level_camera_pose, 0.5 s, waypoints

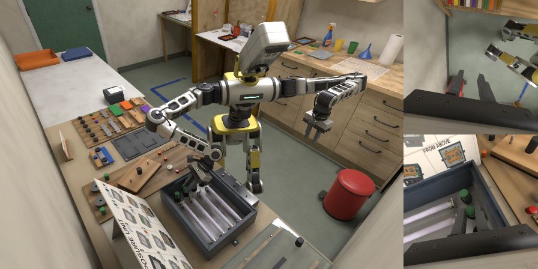R -58 834 638, -60 74 -32, -47 0 88, 19. L 512 685 812, -1 100 0, -52 0 85, 32. Base. Camera 888, 1 64 77, 100 -1 0
R486709409440574468453500588019 L628671453499600500448500585032 B500500500

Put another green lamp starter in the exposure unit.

R485710409441574468452500588001 L628671453500600500448500585032
